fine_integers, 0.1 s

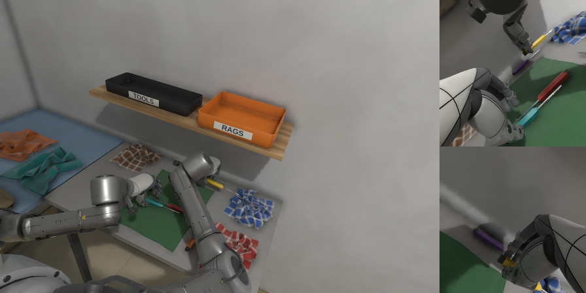R 761 -101 76, 18 0 -98, 98 0 18, 12, tips 16 34 134, 25 63 136, 6 62 135, -11 60 132. L 581 39 55, 29 1 -96, -94 17 -28, 32, tips 15 -27 134, 25 -75 136, 6 -75 135, -12 -75 131. Base. Camera 62 -352 752, 78 25 -57, 38 -91 13
76124,-10097,7582,21287,21248,1986,1239,1577,3369,13418,2484,6256,13560,648,6201,13520,-1125,6034,13157,58100,3944,5500,-18698,22142,-2621,3155,1468,-2708,13433,2492,-7475,13550,637,-7492,13533,-1168,-7546,13149,0,0,0

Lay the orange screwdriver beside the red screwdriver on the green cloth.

75021,-15062,7979,21188,21148,2182,9,1774,5648,12615,2283,4965,13067,616,5515,13225,-1086,5633,12971,57556,1772,5698,-17026,23792,-2337,3169,1499,-2699,13440,2489,-7509,13549,635,-7499,13530,-1165,-7553,13146,-4,1,-1
